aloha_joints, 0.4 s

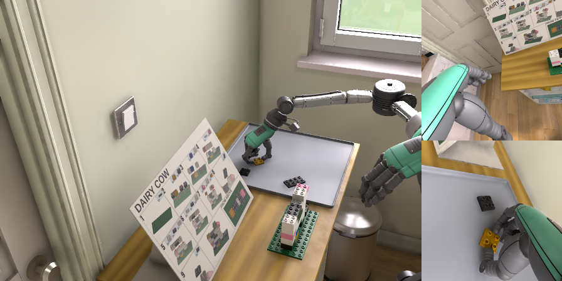R joints -47 94 56 86 107 -50 -26, 547 -498 2, 1 -1 -100, 94 33 1, 16, tips 17 25 107, 17 67 108, 6 44 71, -10 40 63, -21 40 57. L joints 148 43 -70 116 107 -110 76, 349 95 346, 0 0 -100, -100 0 0, 96, tips 15 12 123, 21 -106 124, 4 -106 125, -13 -107 122, -28 -104 102. Torso joints 159. Base. Camera 691 751 909, 1 -84 -54, -100 2 -5
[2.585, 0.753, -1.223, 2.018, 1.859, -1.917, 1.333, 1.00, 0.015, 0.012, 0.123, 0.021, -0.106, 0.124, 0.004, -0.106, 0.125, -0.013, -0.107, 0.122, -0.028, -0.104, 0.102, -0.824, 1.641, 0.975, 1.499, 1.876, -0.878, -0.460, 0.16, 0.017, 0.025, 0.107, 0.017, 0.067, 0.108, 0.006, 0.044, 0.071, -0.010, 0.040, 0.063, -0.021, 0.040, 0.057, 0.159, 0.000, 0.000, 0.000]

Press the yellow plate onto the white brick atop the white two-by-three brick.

[2.585, 0.753, -1.224, 2.018, 1.859, -1.917, 1.333, 1.00, 0.015, 0.012, 0.123, 0.021, -0.106, 0.124, 0.004, -0.106, 0.125, -0.013, -0.107, 0.122, -0.028, -0.104, 0.102, -0.702, 1.619, 1.023, 1.637, 1.718, -1.015, -0.204, 0.01, 0.018, 0.028, 0.106, 0.018, 0.063, 0.106, 0.006, 0.044, 0.067, -0.010, 0.040, 0.059, -0.021, 0.039, 0.055, 0.159, 0.000, 0.000, 0.000]
